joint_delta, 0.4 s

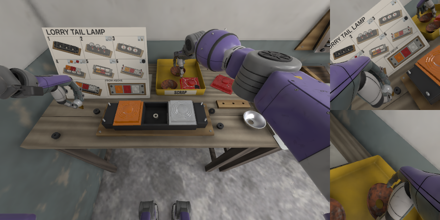R joints 103 9 -88 34 -101 44 -172, 731 -74 22, 0 0 -100, 95 32 0, 54, tips 14 0 124, 15 94 126, 6 45 62, -11 43 56. L joints 138 91 -116 134 61 -62 48, 417 311 118, 0 0 -100, -100 4 0, 15, tips 15 -33 124, 24 -63 125, 5 -63 125, -10 -43 56. Torso joints 443. Base. Head 0 54. Camera 154 0 436, 58 0 -81, 0 -100 0

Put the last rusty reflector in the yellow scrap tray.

R492492502483503491489485t502517500i501486501m500500500r500500500 L500498500498501500500485t504469486i497519493m500514493r500500500 B500500500 E500499
